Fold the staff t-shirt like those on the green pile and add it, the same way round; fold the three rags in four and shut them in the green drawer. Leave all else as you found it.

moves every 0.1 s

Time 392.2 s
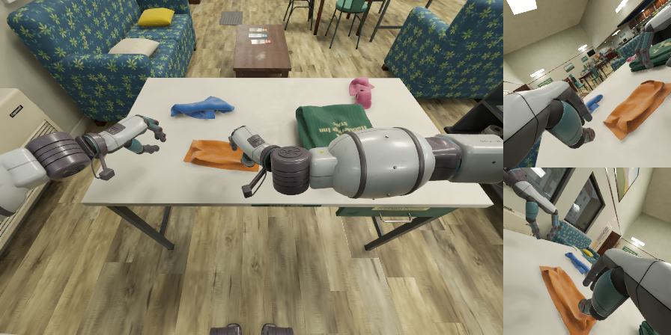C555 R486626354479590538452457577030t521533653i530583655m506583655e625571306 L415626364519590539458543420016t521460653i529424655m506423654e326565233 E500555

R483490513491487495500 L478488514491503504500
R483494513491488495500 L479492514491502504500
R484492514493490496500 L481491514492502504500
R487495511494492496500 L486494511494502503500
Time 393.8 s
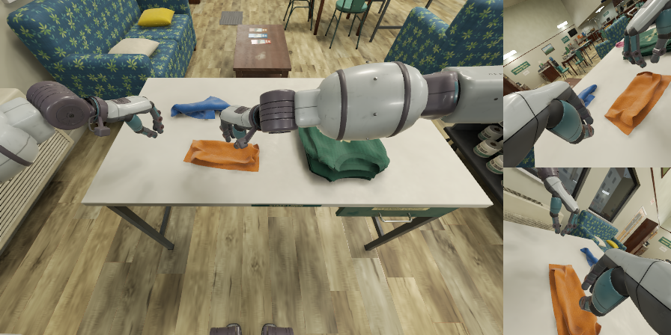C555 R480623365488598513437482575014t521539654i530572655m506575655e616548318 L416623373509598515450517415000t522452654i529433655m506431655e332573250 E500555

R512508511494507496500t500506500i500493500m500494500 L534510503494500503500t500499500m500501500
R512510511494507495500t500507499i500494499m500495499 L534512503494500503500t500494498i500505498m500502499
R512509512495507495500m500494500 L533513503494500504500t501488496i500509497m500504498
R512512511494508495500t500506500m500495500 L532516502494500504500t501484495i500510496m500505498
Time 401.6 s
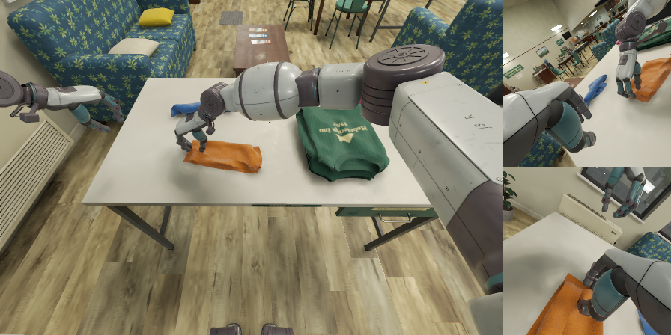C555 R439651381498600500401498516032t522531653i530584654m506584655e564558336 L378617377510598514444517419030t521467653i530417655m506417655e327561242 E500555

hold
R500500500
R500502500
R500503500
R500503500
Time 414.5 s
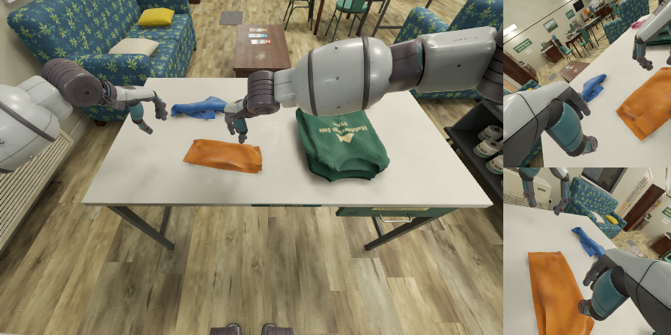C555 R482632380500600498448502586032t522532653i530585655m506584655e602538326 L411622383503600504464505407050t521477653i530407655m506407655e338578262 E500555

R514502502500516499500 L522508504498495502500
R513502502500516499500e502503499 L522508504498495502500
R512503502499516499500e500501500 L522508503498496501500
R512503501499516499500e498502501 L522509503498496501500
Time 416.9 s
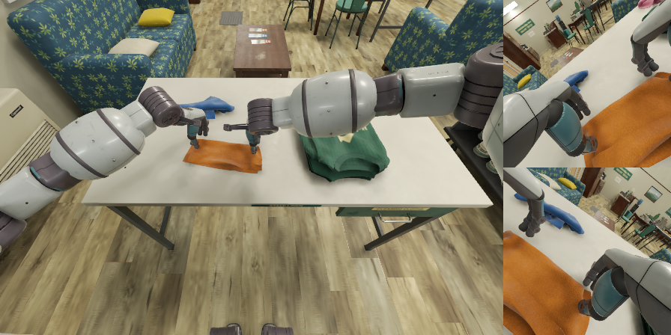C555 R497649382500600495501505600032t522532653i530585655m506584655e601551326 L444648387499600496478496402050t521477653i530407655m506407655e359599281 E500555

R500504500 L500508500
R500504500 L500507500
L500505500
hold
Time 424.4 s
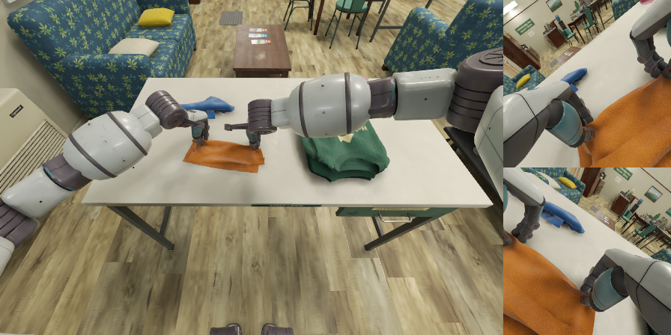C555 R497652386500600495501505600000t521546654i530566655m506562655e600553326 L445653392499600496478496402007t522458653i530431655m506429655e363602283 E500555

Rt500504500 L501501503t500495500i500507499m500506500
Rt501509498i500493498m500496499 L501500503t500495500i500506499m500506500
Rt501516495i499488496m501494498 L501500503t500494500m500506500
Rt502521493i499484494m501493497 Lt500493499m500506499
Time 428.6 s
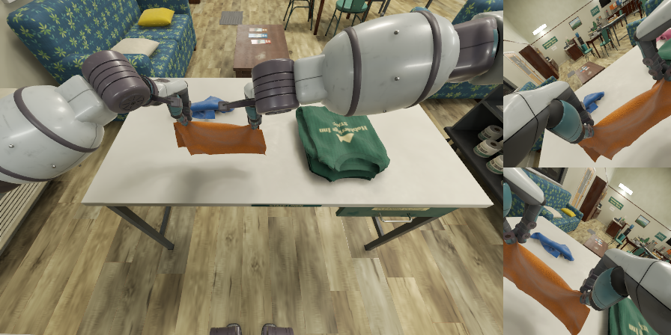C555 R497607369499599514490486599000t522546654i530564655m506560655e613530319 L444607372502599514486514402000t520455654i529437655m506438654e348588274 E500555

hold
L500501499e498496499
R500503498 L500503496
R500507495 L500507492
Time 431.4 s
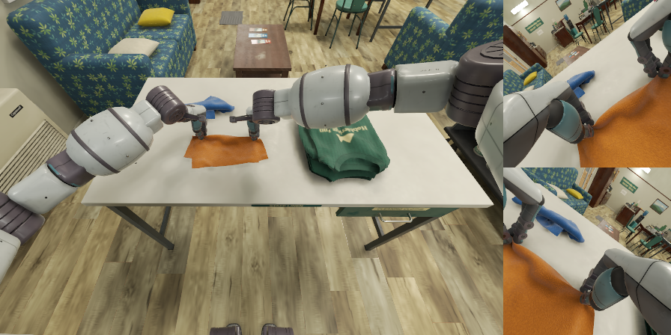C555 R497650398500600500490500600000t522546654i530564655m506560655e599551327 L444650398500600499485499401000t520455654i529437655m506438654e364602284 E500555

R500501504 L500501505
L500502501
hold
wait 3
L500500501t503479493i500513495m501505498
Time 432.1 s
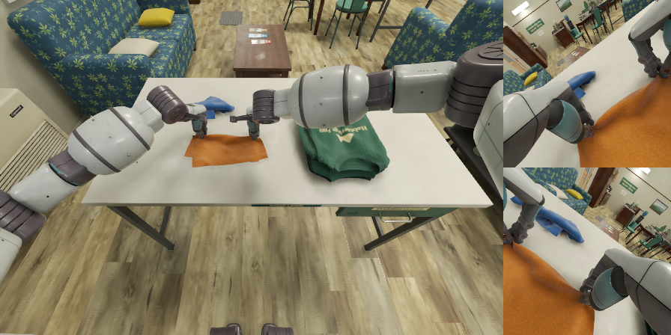C555 R497651399500600500490500600000t522546654i530564655m506560655e598551327 L444651399500600500485500401000t520455654i529437655m506438654e365602285 E500555

L500499502t502488496i500503498m500497499
L501499503t501505498i500487500m500488500
Lt500516499i499480500m500475502
L501500502t501519500i500480500m500479500
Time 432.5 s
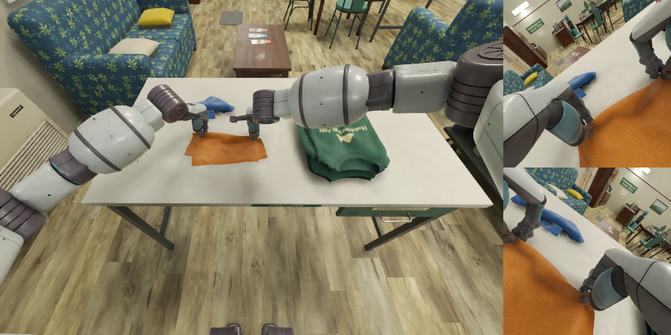C555 R497651399500600500490500600000t522546654i530564655m506560655e598551327 L444651399500600500485500401011t521458653i530428655m506426655e365602286 E500555

L500500503t500513501i500485500m500487500
L500500503i500494500m500497499
L500500503
hold
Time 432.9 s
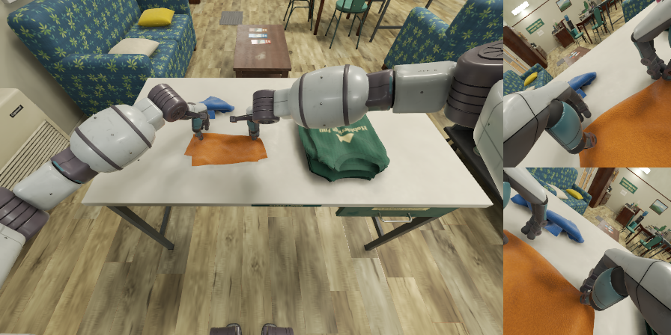C555 R497651399500600500490500600000t522546654i530564655m506560655e598551327 L444651401500600500485500401037t521471654i530414655m506413655e366602286 E500555

Lt500499500
hold
hold
L500495499
L500490499
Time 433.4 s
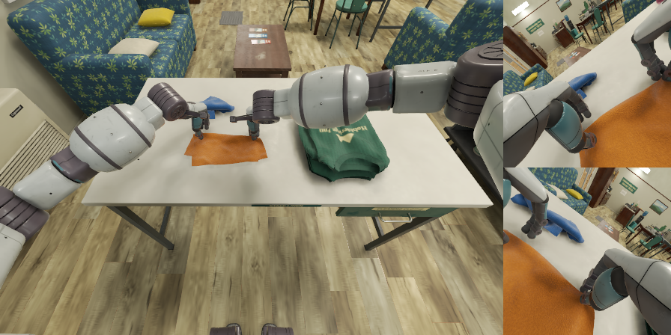C555 R497651399500600500490500600000t522546654i530564655m506560655e598551327 L444649401500600500485500401036t521470654i530414655m506413655e366602286 E500555

L501486496500499501500
L502486491500498501500
L502489486501497500500
L502495482501497500500
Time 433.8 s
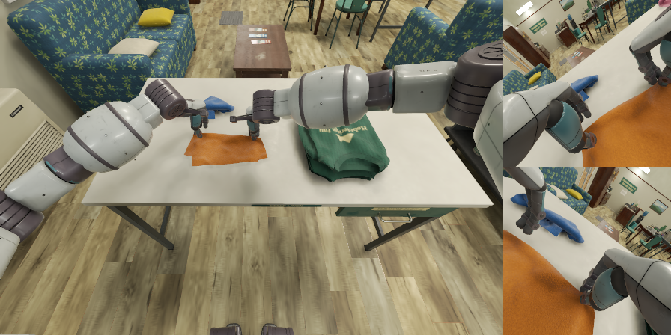C555 R497651399500600500490500600000t522546654i530564655m506560655e598551327 L445644396500600501488501401036t521470654i530414655m506413655e364601286 E500555

L503500479501497500500
L503501478501497500500
L504501479500497500500e493500490
L504503479500498500500
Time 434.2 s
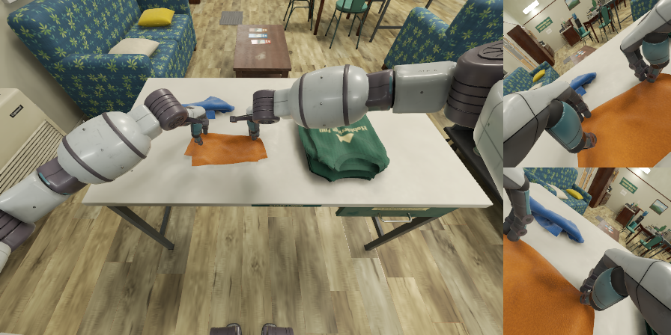C555 R497651399500600500490500600000t522546654i530564655m506560655e598551327 L446645387500600502493502400036t521470654i530414655m506413655e361602281 E500555

L504507482
L503512485
L502514491
L500515497
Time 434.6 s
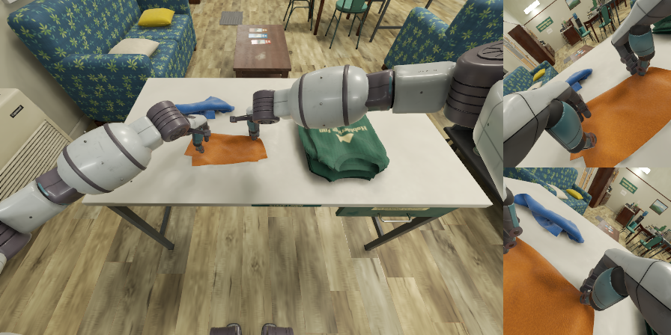C555 R497651399500600500490500600000t522546654i530564655m506560655e598551327 L447650382500600502493502400036t521470654i530414655m506414655e360604277 E500555

L500513500
L500509501
L500504501
L500502500
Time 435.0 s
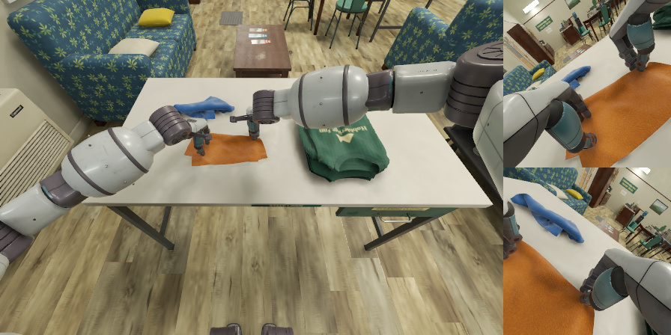C555 R497651399500600500490500600000t522546654i530564655m506560655e598551327 L447653382500600502493502400036t521470654i530414655m506414655e361606276 E500555

hold
hold
L499499502500501500500
L497499505500503500500
L495499509500505500500
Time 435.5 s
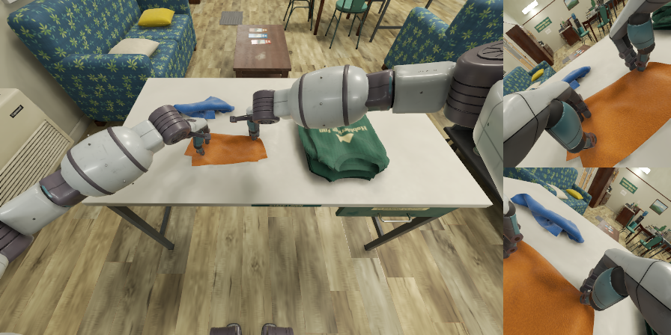C555 R497651399500600500490500600000t522546654i530564655m506560655e598551327 L447653383500600502491502400036t521470654i530414655m506414655e360605276 E500555

L495500511500506500500
L495500511500506500500
L495500511500506500500
L495500511500507500500
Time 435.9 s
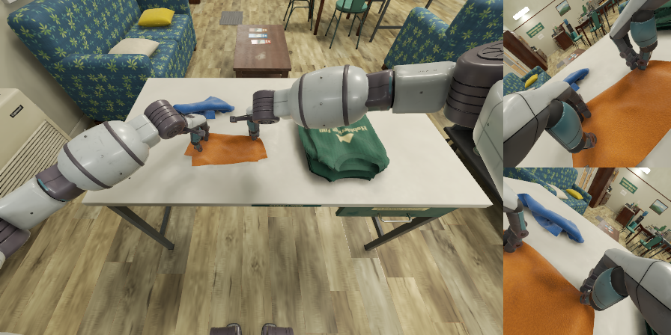C555 R497651399500600500490500600000t522546654i530564655m506560655e598551327 L444653388500600502482502402036t521470654i530414655m506414655e360603278 E500555

L496500511500507500500
L496500511500506500500
L497500510500505499500
L497500507500503499500
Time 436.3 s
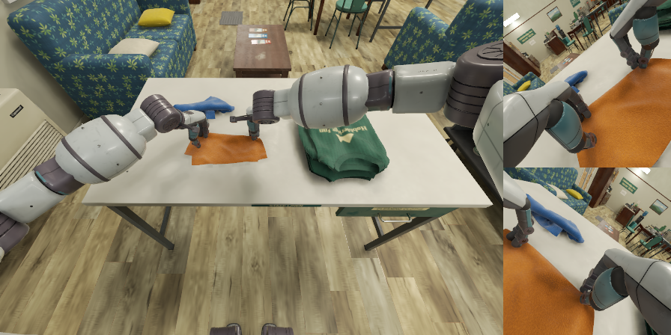C555 R497651399500600500490500600000t522546654i530564655m506560655e598551327 L443653392500600502473502404036t521470654i530414655m506414655e360601280 E500555

L498500504500502500500e498495503
L499500502
hold
hold
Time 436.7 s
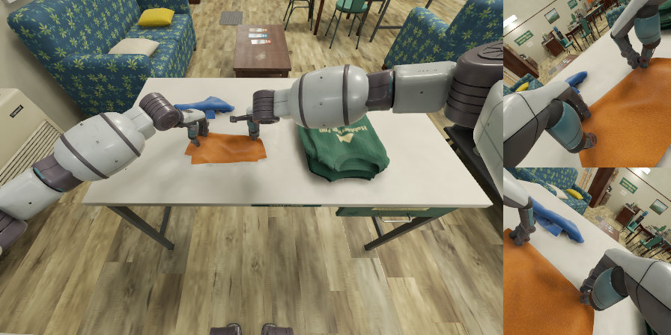C555 R497651399500600500490500600000t522546654i530564655m506560655e598551327 L442653393500600502471501404036t521470654i530414655m506414655e359600281 E500555

R500500501t501519494i499488496m500497498 L500498500t500495500i500505500m500504500
R500501502t500506497i499500499m500507500 L500496500t500494500i500506500m500505500
R500501503t500493499i499513501m500514500 L500495500m500505500
R499500503t500488499i499514499m500520500 L500495500t500494499i500504499
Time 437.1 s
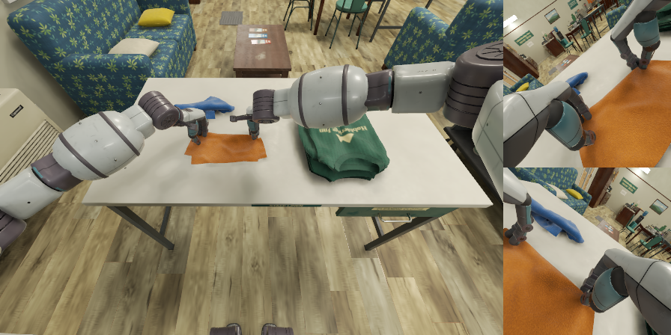C555 R497651400500600500490500600004t521544653i530568656m506569654e598551327 L443651393500600502471502404025t522465654i530420655m506419655e359599281 E500555

R499500503t500486499i500519499 L500495500t500499500i500501500
R500500503t500492500i500514500m500510500 L499495500m500501500
R500500503i500506500 L499496500i500499500
L500496500t500501500
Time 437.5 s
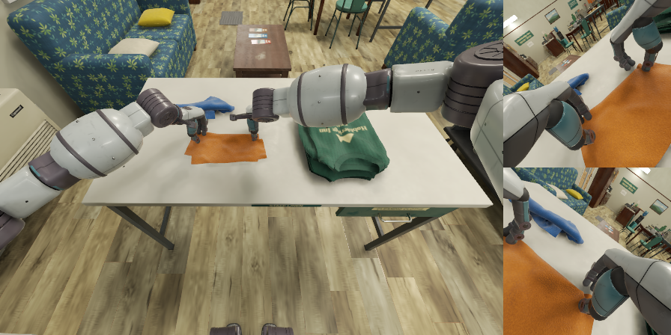C555 R497651401500600500490500599029t521533653i529583655m506582654e597551328 L442649393500600502471502404023t521464653i530420655m506420655e359598281 E500555

R500500501 L500497500
hold
hold
hold
R500495500 L501496498
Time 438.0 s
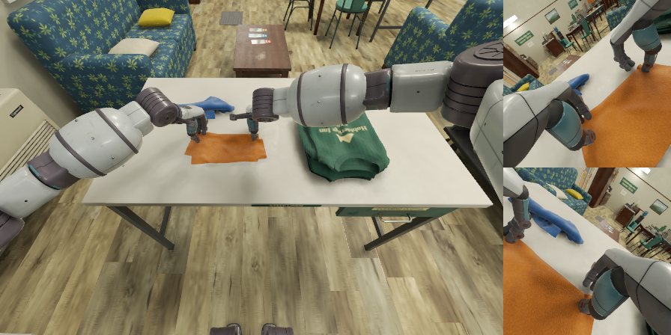C555 R497651401500600500490500600028t521533653i529583655m506583654e597552328 L442649393500600502471501404024t521464653i530420654m506420655e359598281 E500555

R500488499 L501492495
R501482498e503487500 L500488491
R502481494e505485499 L499487486500499500500
R503486488 L500491482500494500500
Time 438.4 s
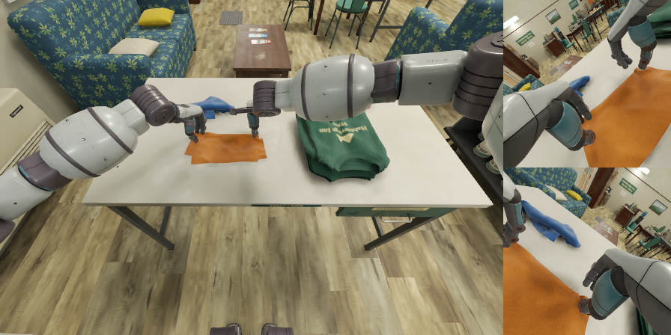C555 R497644399500600500490500600028t521533653i529583655m506583654e599547327 L442643389500600502473502404024t521464653i530420654m506420655e356597279 E500555

R505493482501499500500 L500496481500489500500
R508499478 L501500482500488500500
R508499477 L501500483500489500500
R508499477e513497493 L501500484500490500500
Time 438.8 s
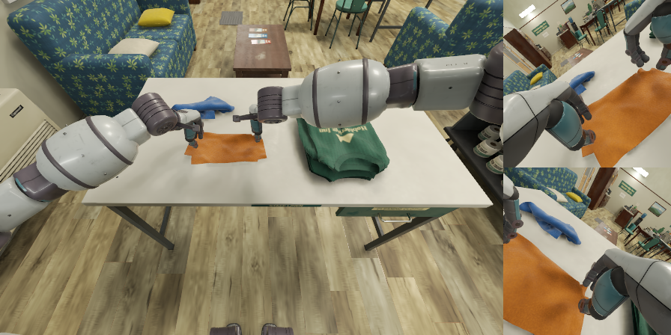C555 R500642390499600502489498599028t522533653i529582655m506583654e605547324 L442643381500600503489503401024t521464653i530420654m506420655e355599275 E500555

R507500476500499499500e512495494 L500500484500491500500
R507500476e513499493 L500500484500492500500
R508503477500500500500e514502492 L500503483500492500500
R507506482 L501506485
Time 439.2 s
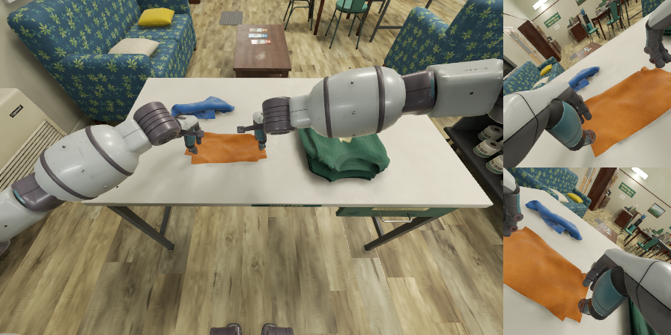C555 R504643380500600503489497599028t522533653i529582655m506583654e611546321 L443643374500600503502503400024t521464653i530420654m506420655e354601272 E500555

R506510486 L501509487
R503510490 L500510491
R502507494 L500507495499500500500
R501505498 L500503497
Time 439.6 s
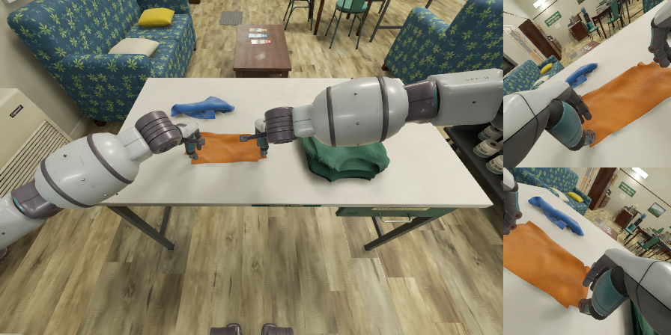C555 R505647376500600502489498599028t522533653i529582655m506583654e613549319 L443647370500600503502503400024t521464653i530420654m506420655e354602269 E500555

L500501499
R500500500
hold
R500500500
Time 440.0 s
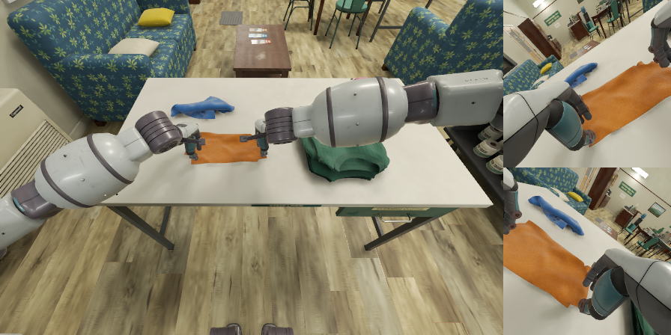C555 R505647376500600502489498599028t522533653i529582655m506583654e613549319 L443647370500600502502502400024t521464653i530420654m506420655e354602269 E500555

R500502500 L500502500
R500504501 L500505500
R499506502 L500508500e500500500
R498507502 L500509500
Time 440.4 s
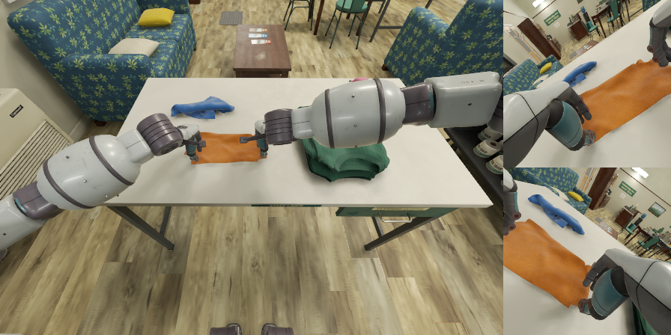C555 R505649377500600502489498599028t522533653i529582655m506583654e612550320 L443649370500600502502502400024t521464653i530420654m506420655e354602269 E500555

R498507502 L500508500
R499506501e497501502 L500507500
R499504501 L500505500
R500503501 L500503500
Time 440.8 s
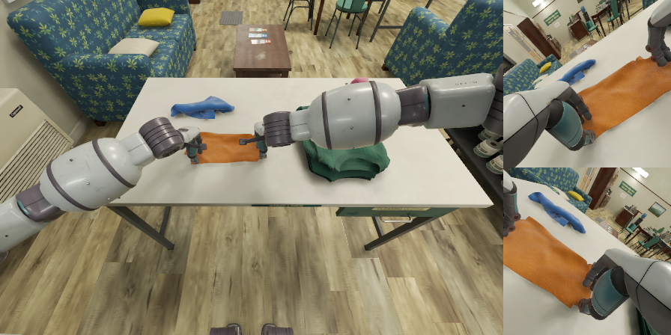C555 R504651377500600502489498599028t522533653i529582655m506583654e611551320 L443652370500600502502502400024t521464653i530420654m506420655e354603268 E500555

hold
hold
hold
L500501500
R499502500 L500503500
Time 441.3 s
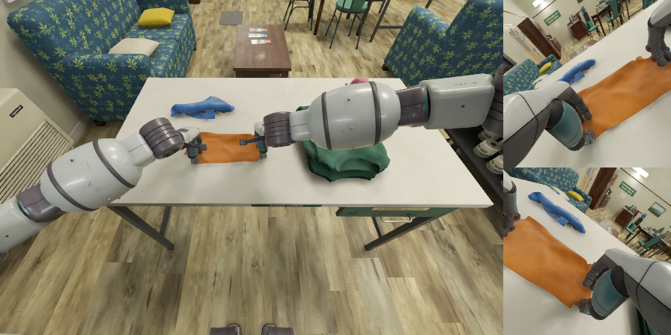C555 R505651377500600502489498599028t522533653i529582655m506583654e611551320 L443652370500600502502502400024t521464653i530420654m506420655e354603268 E500555

R500503500 L500504500
R500504500 L500503500
R500503500 L500503500
R500503500 L500504500
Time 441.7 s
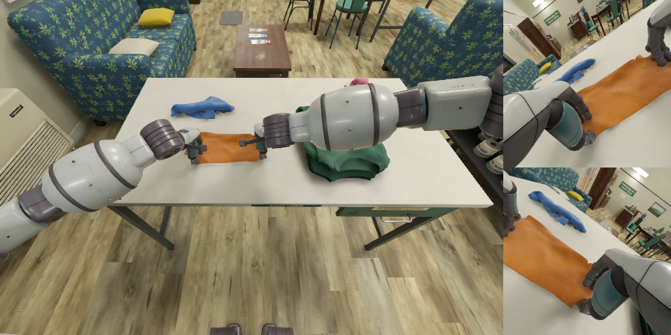C555 R504652378500600502489498599028t522533653i529582655m506583654e611552321 L443653370500600502502502400024t521464653i530420654m506420655e354604268 E500555

R500504500 L500505500
hold
R500504501t500503500i500497500m500497500 L500504501t500497500i500503500m500504500
R500504502t500505500i500495500m500495500 L500504502t500495500i500504500m500505500
